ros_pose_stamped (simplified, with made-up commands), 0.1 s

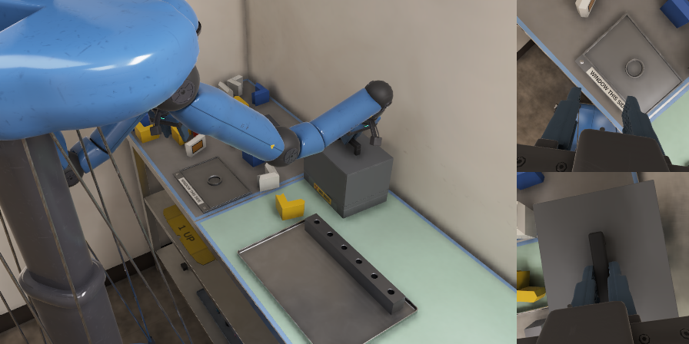R 623 -459 200, 31 36 -88, 76 -65 0, 16. L 457 26 213, 34 0 -94, 0 -100 0, 50. Base. Camera -679 -702 1104, 73 30 -62, 36 -93 -3
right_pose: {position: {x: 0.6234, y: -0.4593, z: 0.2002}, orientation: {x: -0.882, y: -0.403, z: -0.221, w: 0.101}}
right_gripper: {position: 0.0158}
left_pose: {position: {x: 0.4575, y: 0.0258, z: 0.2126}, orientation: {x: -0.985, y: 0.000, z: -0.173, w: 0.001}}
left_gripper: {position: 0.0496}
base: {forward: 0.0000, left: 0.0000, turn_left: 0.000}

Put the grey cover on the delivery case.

right_pose: {position: {x: 0.6230, y: -0.4586, z: 0.1997}, orientation: {x: -0.882, y: -0.403, z: -0.221, w: 0.101}}
right_gripper: {position: 0.0438}
left_pose: {position: {x: 0.4570, y: 0.0260, z: 0.2127}, orientation: {x: -0.985, y: 0.000, z: -0.174, w: 0.001}}
base: {forward: 0.0000, left: -0.0002, turn_left: 0.000}
